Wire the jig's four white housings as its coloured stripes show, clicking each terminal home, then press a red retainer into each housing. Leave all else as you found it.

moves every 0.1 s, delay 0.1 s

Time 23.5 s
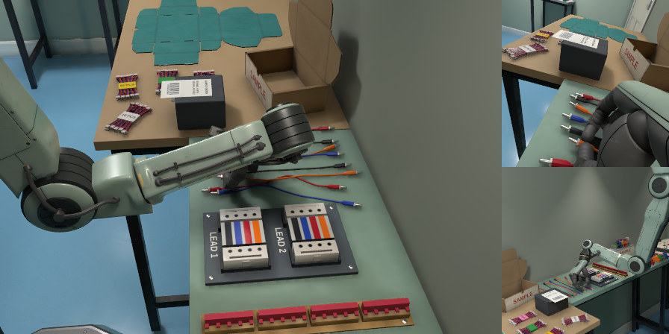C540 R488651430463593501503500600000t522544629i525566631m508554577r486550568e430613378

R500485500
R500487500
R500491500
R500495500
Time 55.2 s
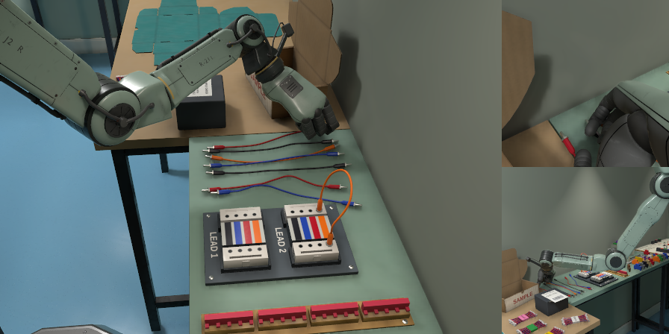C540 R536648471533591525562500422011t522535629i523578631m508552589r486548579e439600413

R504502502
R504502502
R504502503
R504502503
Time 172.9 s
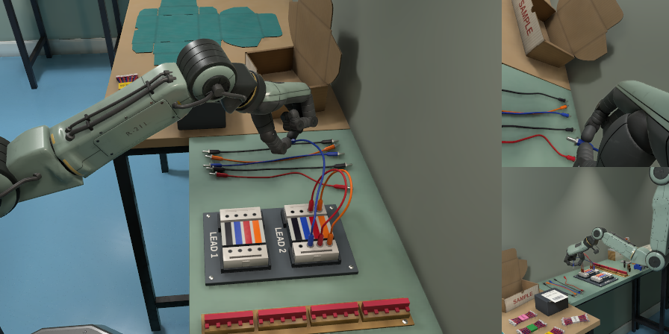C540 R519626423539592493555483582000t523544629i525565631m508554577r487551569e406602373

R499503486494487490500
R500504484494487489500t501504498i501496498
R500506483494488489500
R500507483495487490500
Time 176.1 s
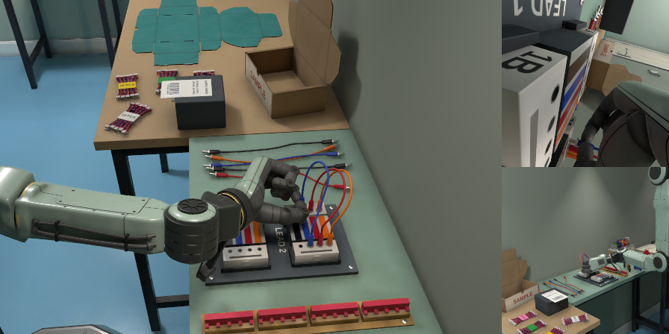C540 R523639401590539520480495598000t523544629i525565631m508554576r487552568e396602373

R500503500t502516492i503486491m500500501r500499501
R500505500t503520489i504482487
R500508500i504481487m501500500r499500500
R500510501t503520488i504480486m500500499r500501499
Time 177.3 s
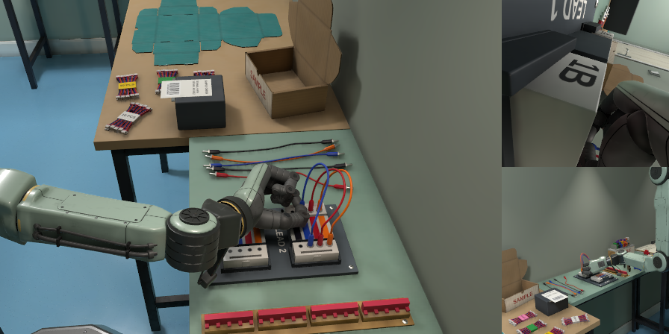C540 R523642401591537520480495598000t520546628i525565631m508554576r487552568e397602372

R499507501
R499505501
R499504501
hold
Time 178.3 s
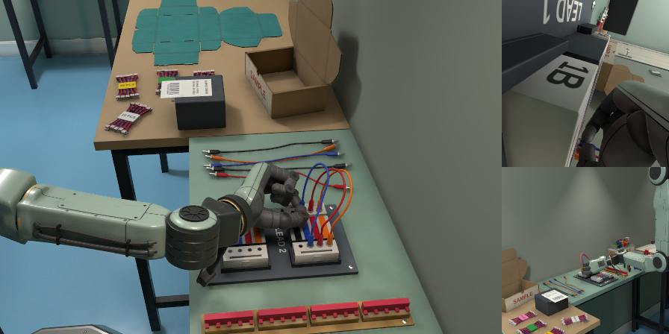C540 R523642401590539520480495598000t520544629i525566632m508554576r487552568e396602373

R489490498501502506500t500499500i500501500
R486484498502503510500t500495500i499505499m500500501r500500501
R486482500503504515500t501493500i499508499m500499506r500498505
R492486505504507516500t502495500m500498509r500497508
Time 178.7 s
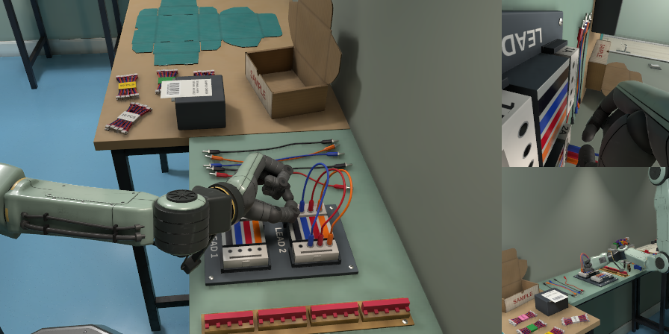C540 R517636400584552518486490598003t520540629i524571631m508554578r487551569e392602373

R499492511505511514500m500498509r500497508
R503496515506512512500m500500507r500499506
R504497517506513511500m500501505r500500504
R505499518507514511500m500500503r500500503
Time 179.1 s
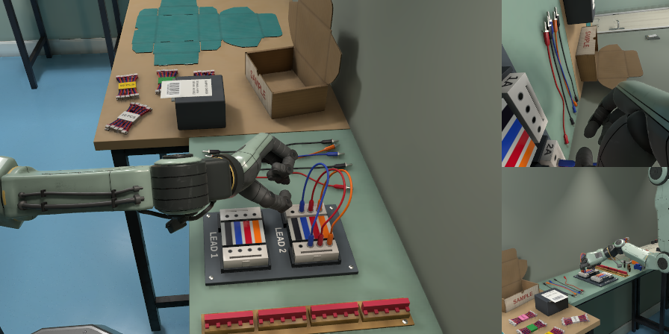C540 R517634405575566509504482598006t522538629i524575631m508552587r487549577e391602372

R506500518508514510500m500500502
R507501518509513509500
R508501520509514508500
R507502519509514507500
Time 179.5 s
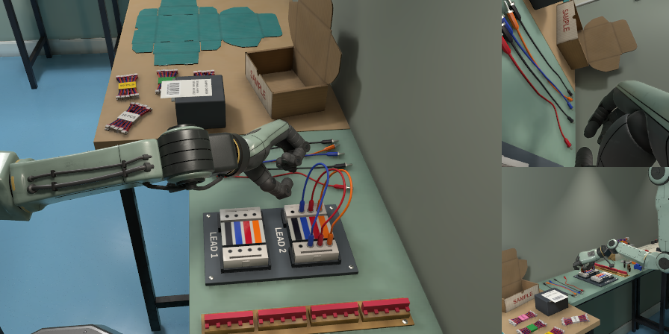C540 R519635412565576503528473592006t522538629i524575631m508552589r487549580e392602370

R507502518510514507500
R508502516510514507500
R508502515510514506500
R508502514510515506500
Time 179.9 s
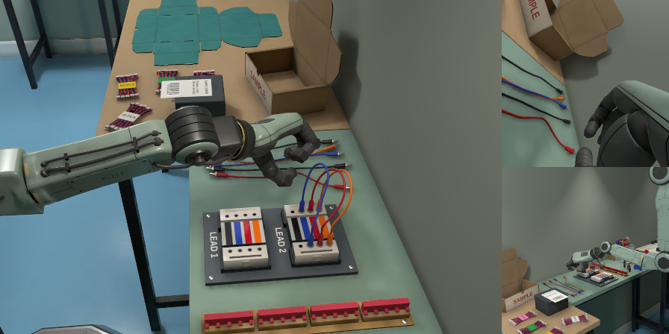C540 R523636420557582500551465579006t522538629i524575631m508552590r487549580e395602370

R507501512509515505500
R507501509509514505500
R508501508510514505500
R508501506509515504500
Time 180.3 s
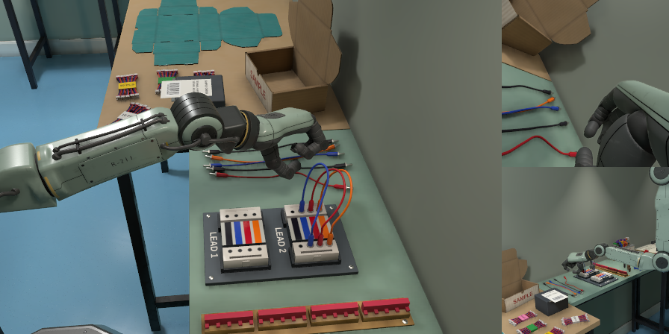C540 R526637425549587501570460560006t522538629i524575631m508552590r487549580e399602370

R508501504509516504500
R508501502509516504500
R508500500509516504500
R507500500509516504500
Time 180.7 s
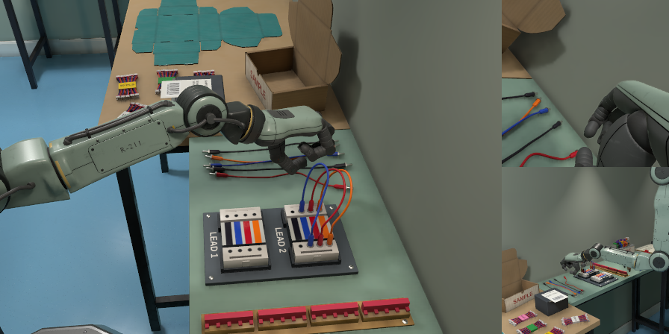C540 R529638426544590502584458535006t522538629i524575631m508552590r487549580e403602372

R507501500509516503500
R507501500508517503500
R507501502508517503500
R506501503508517503500
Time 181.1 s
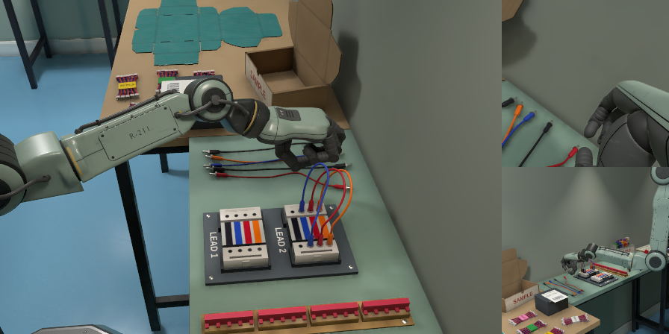C540 R532638427540592503591460507006t522538629i524575631m508552590r487549580e407602374

R505501504508516503500
R506501504508516503500
R505502505508517503500
R505502506507517502500
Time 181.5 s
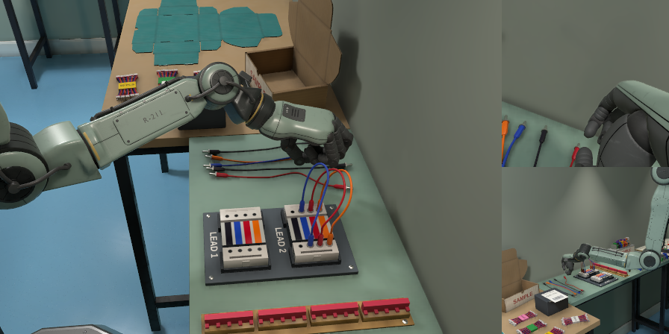C540 R535639428537593506591465478006t522538629i524575631m508552590r487549580e413601379

R505501507507517502500
R504502507508517502500
R504502508508517502500
R503502508507517502500
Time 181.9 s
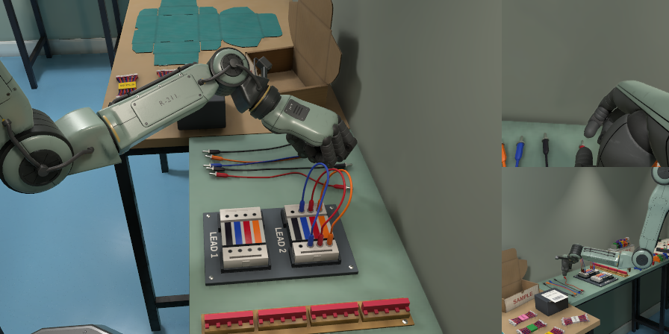C540 R537640432535593508581473448006t522538629i524575631m508552590r487549580e422599387

R503502508507516502500
R503503508507516501500
R503503508508517501500
R503504508508517501500
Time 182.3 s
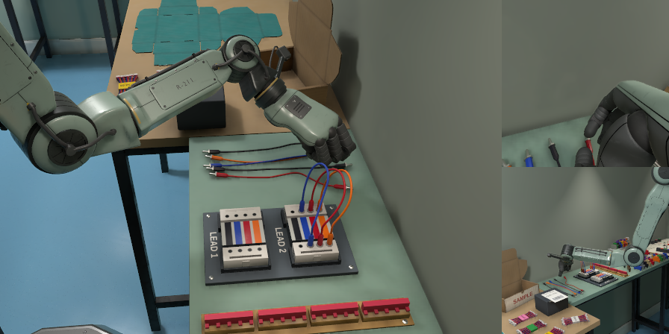C540 R538641435536593509567481429006t522538629i524575631m508552590r487549580e427597392

R503505507507517500500
R503506506507517500500
R503507506507517500500
R503509505507516500500
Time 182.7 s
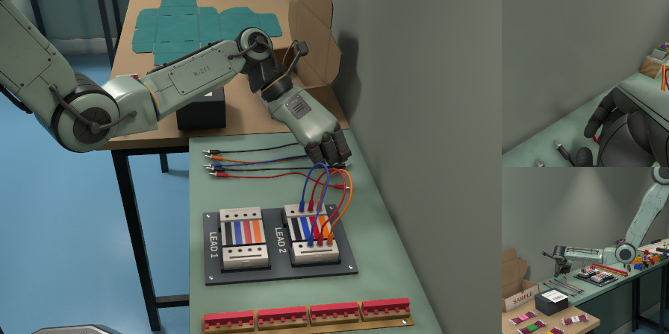C540 R539643438539592510546490412006t522538629i524575631m508552590r487549580e434593400

R503510504506515500500
R503509503505513501500
R502507502504509501500
R501504500502504501500
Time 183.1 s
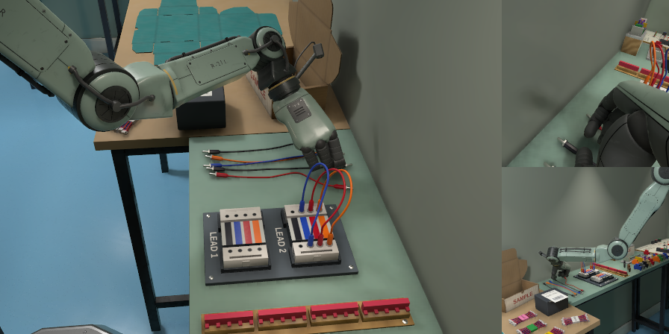C540 R541647440541591509525499403006t522538629i524575631m508552590r487549580e441588406

hold
R500499500500500500500
hold
hold
R501501500500501500500
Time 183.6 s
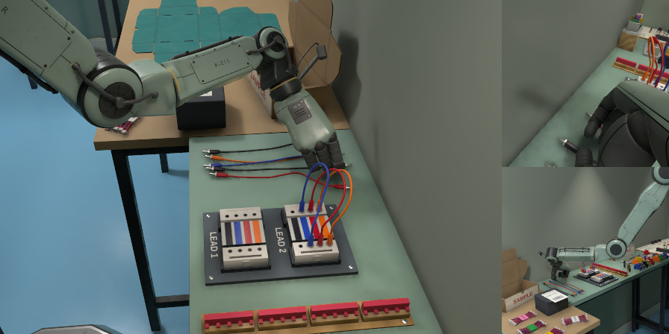C540 R541648440541591509523500403006t522538629i524575631m508552590r487549580e443587407

R504502501500502500500
R505502501500502500500
R505502501500502500500
R505502501500502500500
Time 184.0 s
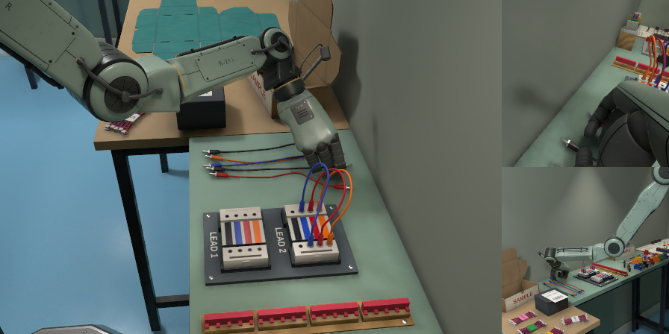C540 R542649440541591508521500402006t522538629i524575631m508552590r487549580e445585409

R505502501500502500500
R505502500500502500500
R505502501500502500500
R504503500500502501500
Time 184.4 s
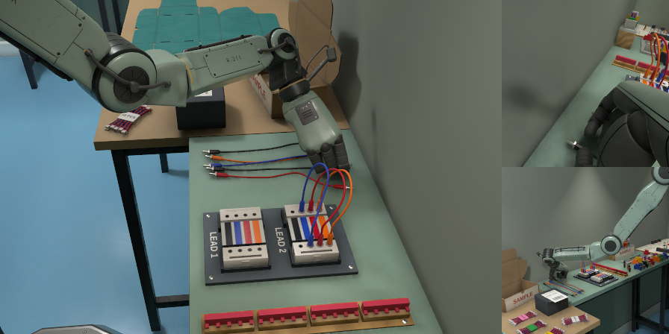C540 R545650441541591507517499401006t522538629i524575631m508552590r487549580e449582412

R502504500
R501505500
R500505500
R500505500
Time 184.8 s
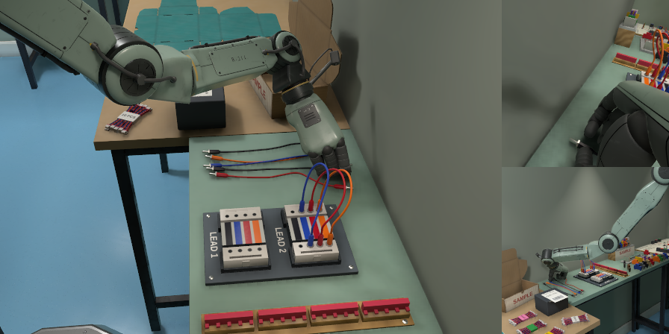C540 R546652441541591506516500401006t522538629i524575631m508552590r487549580e450580413

R500504500
R500500500
hold
hold
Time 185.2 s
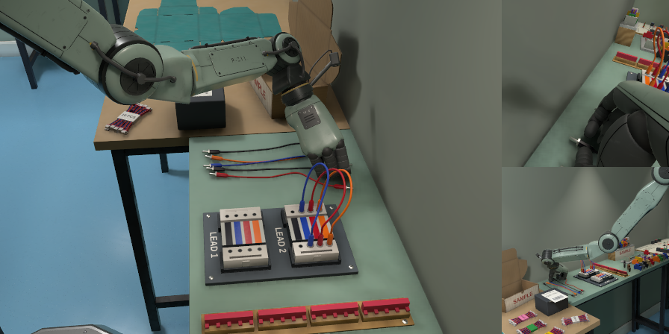C540 R546653441541591507516500401006t522538628i524575631m508552590r487549580e450580413

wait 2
Rt500500501
Ri500498500
Rt500504500i500495500
Rt500505500
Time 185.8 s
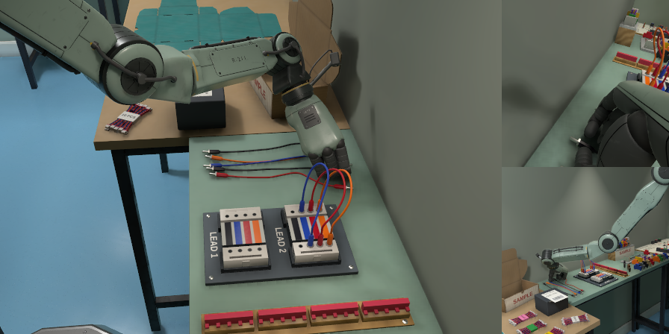C540 R546652441541591506516500401005t522539629i524573631m508552590r487549580e450580413

Ri501495500
Rt500503500i501495500
Rt500503500i501495500
Rt500503500i500495500
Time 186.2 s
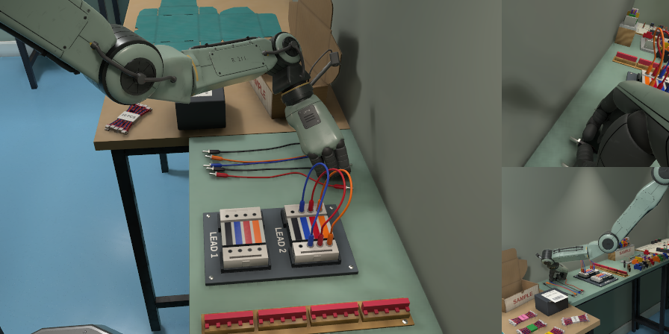C540 R546652441541591507516500401000t522543629i525568631m508552590r487549580e450580413

Rt500504500i500496500
Rt500501499i500498499
Rt501503497i501496497m500500497r500500498
Rt501505496i501495496m500499496r500500496
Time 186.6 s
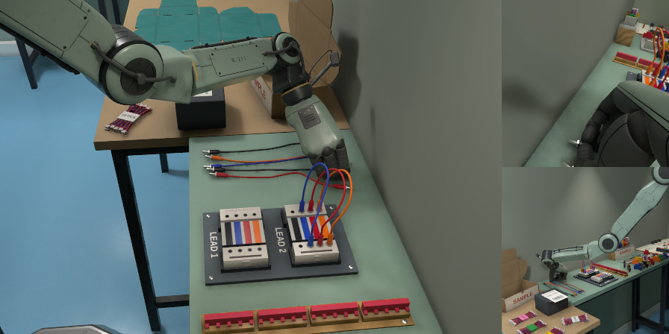C540 R546653441541591506516500401000t522544629i525566631m508552589r487549579e450580413

Rt501505497
Rt501506497i501494497m500500496r500500496
Rm500500496r500500497
R500501500m500500496r500500497
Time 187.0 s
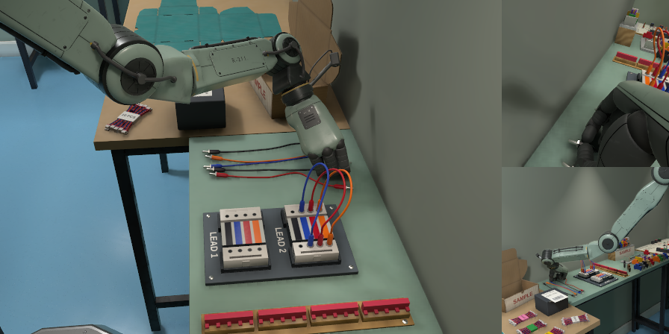C540 R546653441541591506516500401000t522543629i525565631m508552584r487549575e450580413

Rm500500496r500501497
R500500500
Rm500500496r500501497
hold
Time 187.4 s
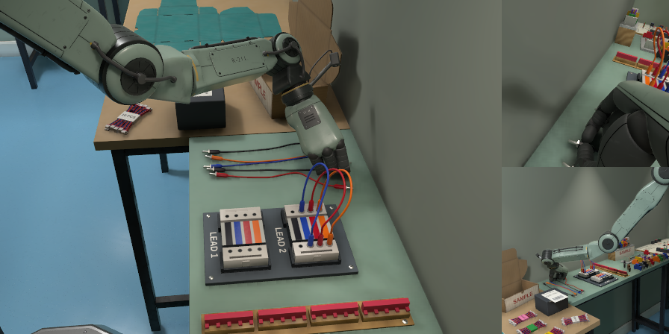C540 R546653441541591507516500401000t522543629i525565631m508552579r487550571e450580413

Rm500501497r500501497
hold
hold
R500498500m500502499r500501499
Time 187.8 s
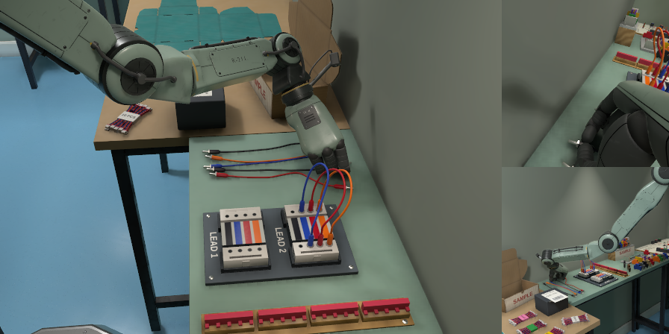C540 R546653441541591506516500401000t522543629i525565631m508553577r487551568e450580413

R500495500
R500491500
R500488500
R500486500
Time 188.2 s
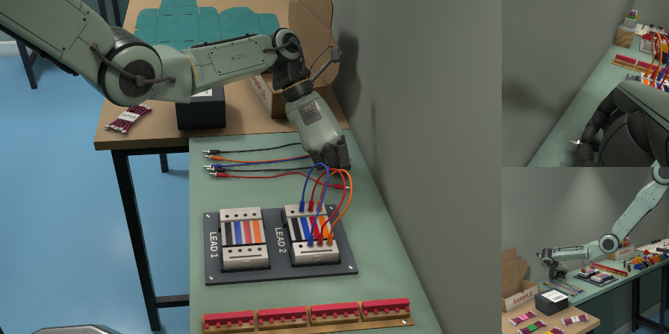C540 R546650441541591506516500401000t522543629i525565631m508554576r487551568e450581412

R500486499
R500489500
R500493500
hold
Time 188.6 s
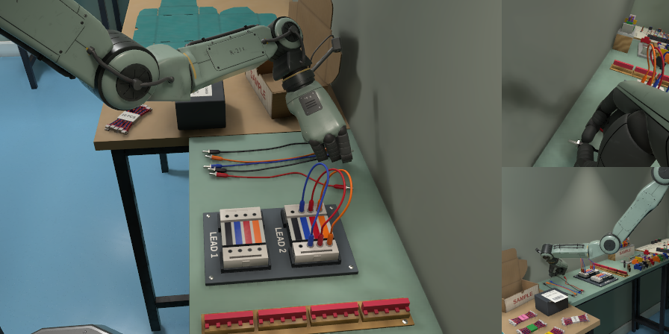C540 R546644441541591506516500401000t522543629i525565631m508554576r487551568e449582412

hold
hold
hold
R495493501499497500500t501507497i502493496
R491485503498493500500t501509496i502491495
